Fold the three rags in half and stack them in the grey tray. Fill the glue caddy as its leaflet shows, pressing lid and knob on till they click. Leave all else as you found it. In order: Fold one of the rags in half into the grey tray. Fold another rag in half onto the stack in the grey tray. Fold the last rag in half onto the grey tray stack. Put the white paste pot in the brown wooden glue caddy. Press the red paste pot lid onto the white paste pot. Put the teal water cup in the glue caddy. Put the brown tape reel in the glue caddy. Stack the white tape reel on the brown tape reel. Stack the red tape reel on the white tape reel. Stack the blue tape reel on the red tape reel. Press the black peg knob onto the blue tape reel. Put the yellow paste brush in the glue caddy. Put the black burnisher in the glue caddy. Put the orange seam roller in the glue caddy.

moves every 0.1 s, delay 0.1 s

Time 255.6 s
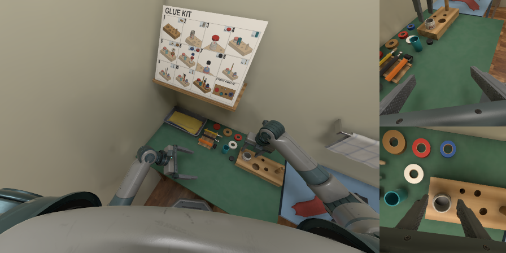C554 R582681332505599509587500451066e625629256 L501674312576565507509500400127e411657236 E506554

hold
R500500507
R500502516
R500503528
R499505537
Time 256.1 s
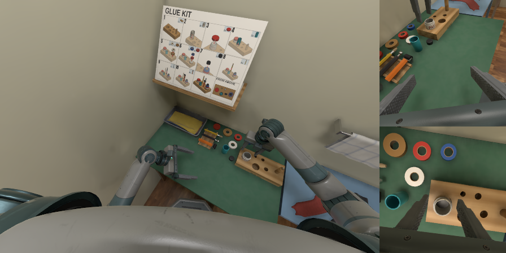C554 R582681334505599509587500451066e624629258 L501674312576565507509500400127e410657237 E506554

R499505543
R498506544501499499500e484498535
R493509542
R488512540
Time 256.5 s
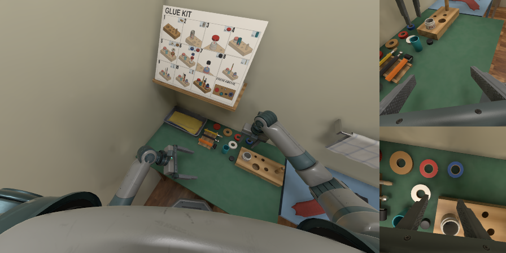C554 R582683349505599509587500451066e619630268 L501674312576565507509500400127e411657236 E506554

R483515538
R480516537
R479516536
R477516536
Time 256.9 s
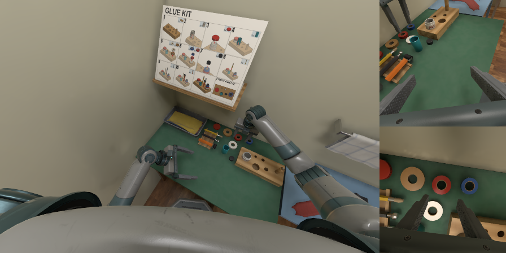C554 R578688361505599509588500452066e611630279 L501674312576565507509500400127e411657236 E506554

R475513534
R471509532
R468505530
R466502529
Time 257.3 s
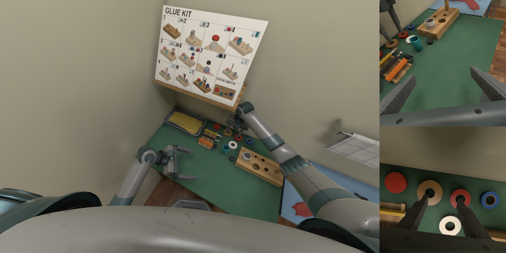C554 R568694375505599509588499452066e600630289 L501674312576565507509500400127e411657236 E506554

R464501529
R464501528
R465501527
R468501525
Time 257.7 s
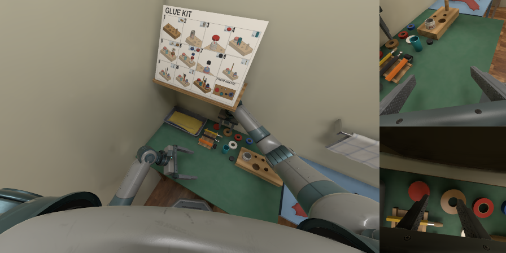C554 R558695384506599509588499452066e588629299 L501674312576565507509500400127e411657236 E506554

R474503520
R479505515
R485505510
R490503507
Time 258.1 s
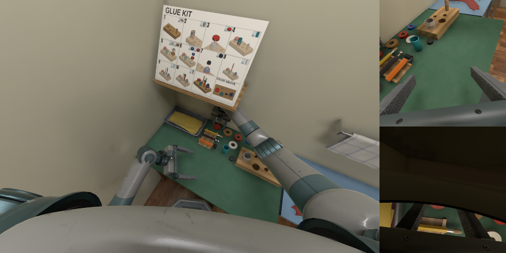C554 R548696392506599509588499452066e577626306 L501674312576565507509500400127e411657236 E506554

hold
hold
hold
R500499499
hold
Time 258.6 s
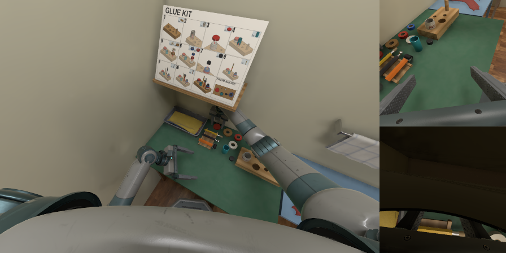C554 R546697393506599509588500452066e574625308 L501674312576565507509500400127e411657236 E506554

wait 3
R501499499
hold
hold
R501502499
R501505499
R501508499
R501508499
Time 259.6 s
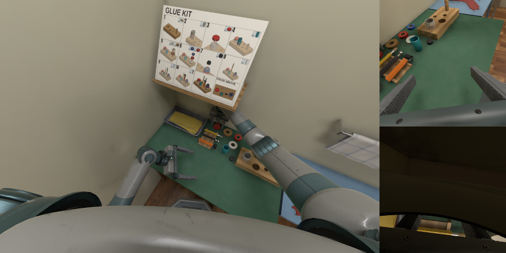C554 R546698393506599509588500452066e574625308 L501674312576565507509500400127e411657236 E506554

R501508500
R500507500
R500505499
hold
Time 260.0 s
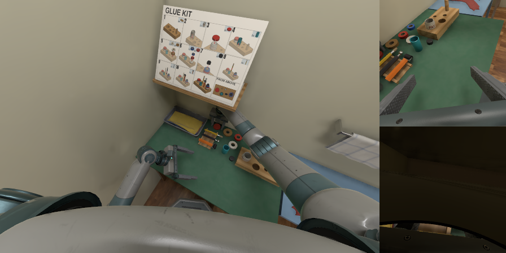C554 R546701394506599509588500452066e573625308 L501674312576565507509500400127e411657236 E506554

hold
R500500499500500500491
hold
R500500499500500500491
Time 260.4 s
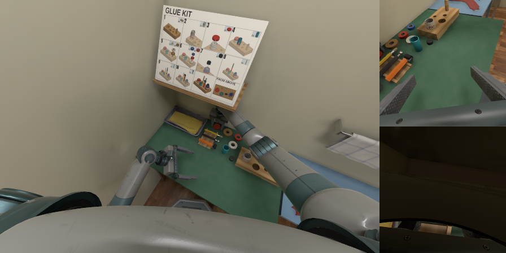C554 R546702394505599510588500452057e573626308 L501674312576565507509500400127e411657236 E506554

R500500499500500500491
R501500499500500500491
hold
R501500499500500500491
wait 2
R501497498
R501493498
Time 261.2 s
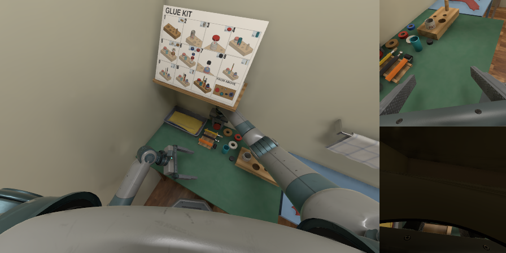C554 R546702394505599510588500452051e573625308 L501674312576565507509500400127e411657236 E506554

R501486498
R502482497e508495502
R507482493
R514486488
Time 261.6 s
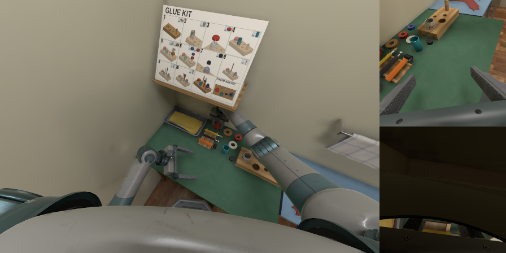C554 R547698393505599510588500452051e575625308 L501674312576565507509500400127e411657236 E506554

R522491482
R528495478
R531497475
R532497474
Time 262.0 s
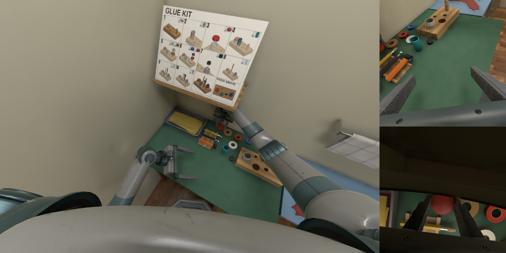C554 R552695389505599510588500452051e583627303 L501675312576565507509500400127e411657236 E506554

R532498474
R532497474
R531496475
R529494473
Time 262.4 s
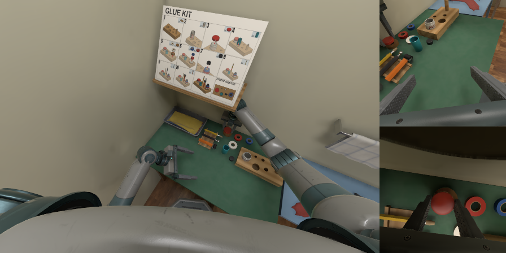C554 R564694380505599510588500452051e594630295 L501675312576565507509500400127e411657236 E506554

R525489472
R521485470
R518481469e528497479
R516479468
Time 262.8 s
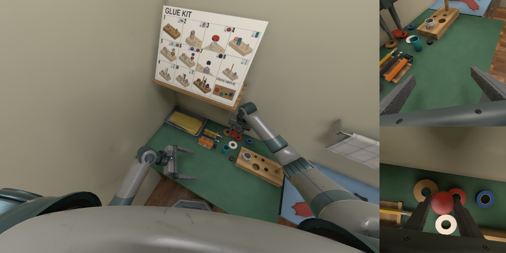C554 R573692371505599510588500452051e603631286 L501675312576565507509500400127e411657236 E506554

R516478468
R515479467
R514480467
R512483465
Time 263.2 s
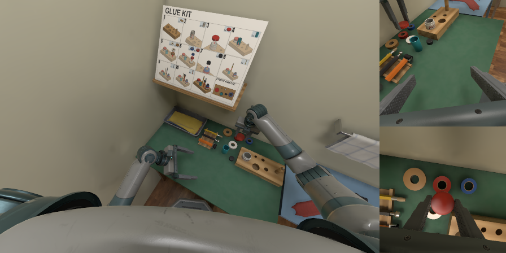C554 R578684360505599510588500452051e613629278 L501674312576565507509500400127e411657236 E506554

R508487464
R504493461
R501497460
R500498459
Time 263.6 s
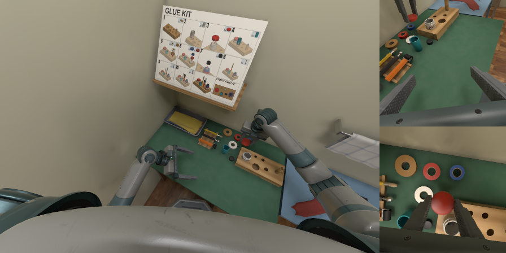C554 R582680348505599510588500452051e620629269 L501674312576565507509500400127e410657236 E506554

R500499461
R499501464
R499504473
R498507482
